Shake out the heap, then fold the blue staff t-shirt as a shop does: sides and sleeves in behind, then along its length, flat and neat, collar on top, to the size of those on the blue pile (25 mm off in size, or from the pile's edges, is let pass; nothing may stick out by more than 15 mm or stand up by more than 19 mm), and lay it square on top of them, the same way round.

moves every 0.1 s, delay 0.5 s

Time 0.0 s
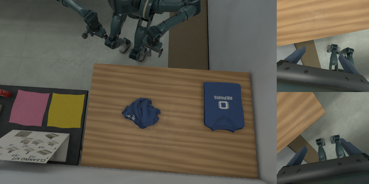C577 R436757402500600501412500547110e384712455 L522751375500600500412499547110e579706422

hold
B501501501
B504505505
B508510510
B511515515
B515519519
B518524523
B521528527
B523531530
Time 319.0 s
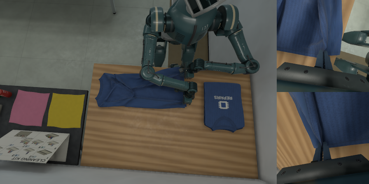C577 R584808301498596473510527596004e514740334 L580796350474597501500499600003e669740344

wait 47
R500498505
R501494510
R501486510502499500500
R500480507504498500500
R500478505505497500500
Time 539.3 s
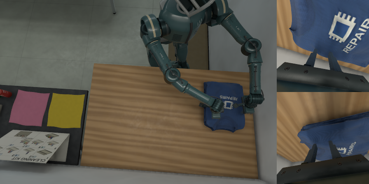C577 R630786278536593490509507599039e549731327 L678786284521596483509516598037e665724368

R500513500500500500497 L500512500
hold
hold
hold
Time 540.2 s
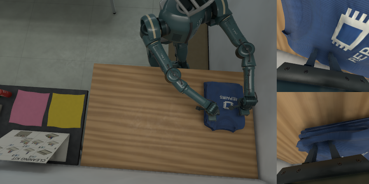C577 R631798276540591489509509599036e552738329 L679796282524595481509517598036e660730365

R499465503 L500469502
R497464505497501502500 L499465503498500502500
R496467509494502505500 L498467505497501504500
R494469516492502507500 L497469509496501504500e522476517
R493471521492502506500 L497471511496501504500
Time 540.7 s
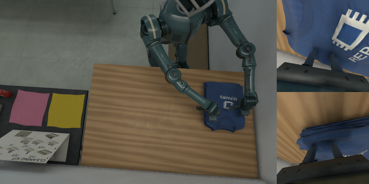C577 R631796275539591489509508599050e552737329 L679795282524595482509517598047e660730365

R492478520494502505500 L497477511497501504500
R494486516496501504500 L497484508498500503500
R497493509 L498492504
hold
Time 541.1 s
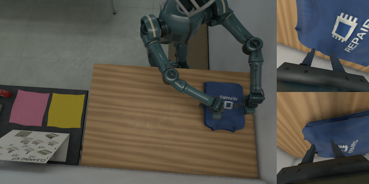C577 R630781277536592484510513599050e546728325 L678782283521595478509520598050e667721370

hold
L501501500
hold
hold
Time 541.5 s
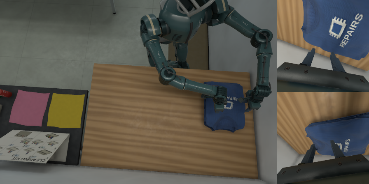C577 R627772285528593475511523597050e540719323 L677772287517595474509525596050e675714377

R499497508 L500497507
R498494517 L499494514500501501500
R496489526 L499489522499501501500
R495487533 L499487527499500501500
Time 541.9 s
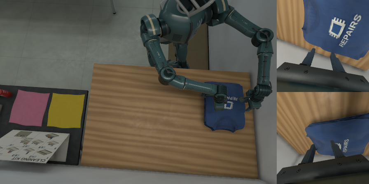C577 R626771286527593474510524597050e540719323 L677771288516595474509525596050e675714377

R494486537 L498486529
R494487537 L498486529500500502500e516488527
R494487536 L499486529500501502500
R495487537e496485502 L499486530
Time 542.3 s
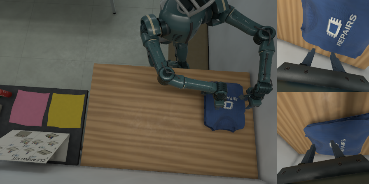C577 R626769291527593474510524597050e538718323 L677769292515595473509525596050e678713380

R495486538 L498486530499500501500
R495487536 L498487529499500502500
R496490529 L499489523
R497493520 L500493516
